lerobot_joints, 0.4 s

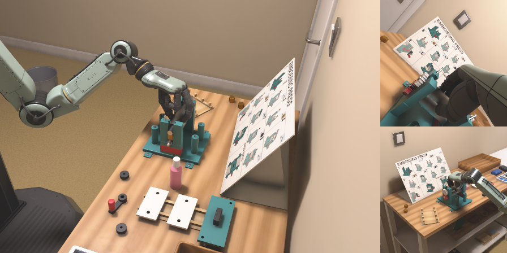R joints -31 17 113 -36 -81 17, 654 195 112, 34 -23 -91, 94 2 34, 22, tips 19 35 148, 30 76 150, 8 77 150, -14 51 67. Torso joints 564. Camera 938 -666 774, -22 76 -61, 95 31 5
{"j1.pos": -30.8, "j2.pos": 16.5, "j3.pos": 112.5, "j4.pos": -35.6, "j5.pos": -80.9, "j6.pos": 17.1, "grip.pos": 19, "thumb_x.pos": 19.1, "thumb_y.pos": 35.0, "thumb_z.pos": 148.5, "index_x.pos": 30.3, "index_y.pos": 75.9, "index_z.pos": 149.9, "middle_x.pos": 8.0, "middle_y.pos": 77.1, "middle_z.pos": 149.9, "ring_x.pos": -13.6, "ring_y.pos": 51.3, "ring_z.pos": 67.1, "t1.pos": 563.6}

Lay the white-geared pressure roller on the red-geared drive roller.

{"j1.pos": -30.7, "j2.pos": 16.6, "j3.pos": 112.4, "j4.pos": -35.4, "j5.pos": -80.8, "j6.pos": 17.1, "grip.pos": 46, "thumb_x.pos": 36.3, "thumb_y.pos": 16.4, "thumb_z.pos": 147.4, "index_x.pos": 30.2, "index_y.pos": 88.7, "index_z.pos": 148.9, "middle_x.pos": 8.7, "middle_y.pos": 91.2, "middle_z.pos": 148.5, "ring_x.pos": -15.4, "ring_y.pos": 50.2, "ring_z.pos": 79.4, "t1.pos": 563.8}
